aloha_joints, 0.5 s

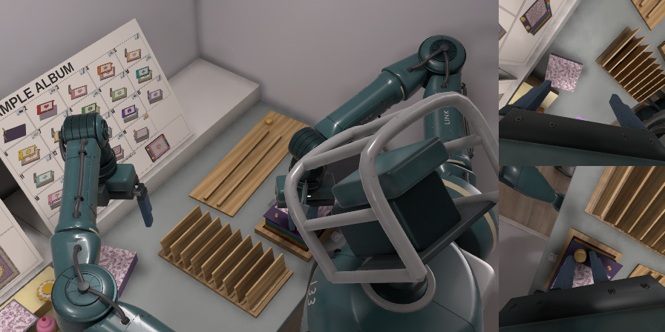R joints 129 54 -124 137 -76 73 120, 310 -196 69, 1 1 -100, 72 69 1, 28. L joints 102 13 -89 58 104 -103 -11, 545 77 154, -13 -3 -99, -84 -53 13, 110. Torso joints 270. Base. Camera -120 503 1037, 45 -55 -70, -77 -63 0
[1.775, 0.229, -1.545, 1.009, 1.819, -1.803, -0.193, 1.00, 2.243, 0.941, -2.172, 2.385, -1.331, 1.272, 2.100, 0.25, 0.270, 0.000, 0.000, 0.000]

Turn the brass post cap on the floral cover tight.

[1.775, 0.228, -1.545, 1.008, 1.819, -1.803, -0.193, 1.00, 2.221, 0.941, -2.148, 2.403, -1.339, 1.277, 1.926, 0.25, 0.270, 0.000, 0.000, 0.000]
